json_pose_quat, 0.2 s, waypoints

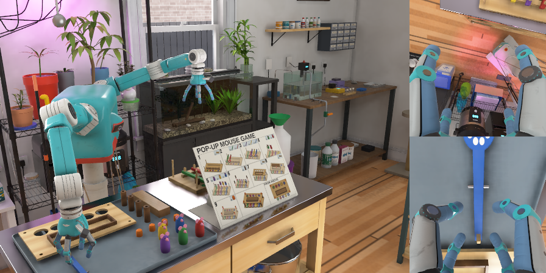R 82 -823 969, -2 0 -100, -98 21 2, 59, tips 0 -36 123, 36 0 123, 0 36 123, -36 0 123. L 542 95 1226, 0 0 -100, 0 -100 0, 126, tips 0 73 123, 73 0 123, 0 -73 123, -73 0 123. Base. Camera 351 -1855 1625, 11 95 -29, 99 -12 -2
{"right": {"position": [0.082, -0.823, 0.969], "rotation": [0.006, 0.629, -0.777, -0.006], "gripper": 0.059, "thumb": [0.000, -0.036, 0.123], "index": [0.036, 0.000, 0.123], "middle": [0.000, 0.036, 0.123], "ring": [-0.036, 0.000, 0.123]}, "left": {"position": [0.542, 0.095, 1.226], "rotation": [0.001, -1.000, 0.002, 0.001], "gripper": 0.126, "thumb": [0.000, 0.073, 0.123], "index": [0.073, 0.000, 0.123], "middle": [0.000, -0.073, 0.123], "ring": [-0.073, 0.000, 0.123]}, "base": [0.000, 0.000, 0.000]}

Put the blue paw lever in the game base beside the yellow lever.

{"right": {"position": [0.081, -0.823, 0.960], "gripper": 0.049, "thumb": [0.000, -0.031, 0.123], "index": [0.031, 0.000, 0.123], "middle": [0.000, 0.031, 0.123], "ring": [-0.032, 0.000, 0.123]}}
